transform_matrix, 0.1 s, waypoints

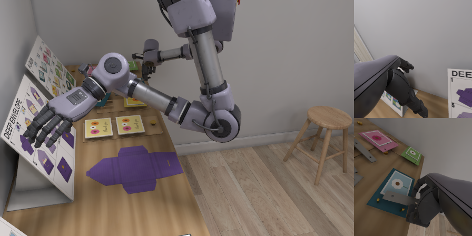R 352 -538 40, 5 10 -99, 31 -95 -8, 10, tips 16 28 109, 22 61 110, 5 45 65, -12 42 57, -28 40 52. L 329 401 300, 45 18 -87, -30 -89 -34, 96, tips 15 12 123, 26 -105 124, 5 -106 125, -16 -106 122, -40 -102 103. Base. Camera -97 1023 752, 15 -85 -50, -98 -19 3
right matrix: 0.950 0.310 0.048 0.352 0.304 -0.947 0.102 -0.538 0.077 -0.083 -0.994 0.040; gripper: 0.010; thumb: 0.016 0.028 0.109; index: 0.022 0.061 0.110; middle: 0.005 0.045 0.065; ring: -0.012 0.042 0.057; little: -0.028 0.040 0.052
left matrix: 0.840 -0.300 0.451 0.329 -0.415 -0.892 0.179 0.401 0.349 -0.338 -0.874 0.300; gripper: 0.096; thumb: 0.015 0.012 0.123; index: 0.026 -0.105 0.124; middle: 0.005 -0.106 0.125; ring: -0.016 -0.106 0.122; little: -0.040 -0.102 0.103
base: 0.000 0.000 0.000

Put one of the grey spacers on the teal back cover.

right matrix: 0.932 0.312 0.186 0.360 0.291 -0.948 0.133 -0.523 0.218 -0.069 -0.973 0.037; gripper: 0.000; thumb: 0.016 0.032 0.107; index: 0.022 0.058 0.108; little: -0.027 0.040 0.052
left matrix: 0.845 -0.300 0.443 0.329 -0.414 -0.891 0.185 0.401 0.340 -0.339 -0.877 0.300
base: 0.000 0.000 -0.001
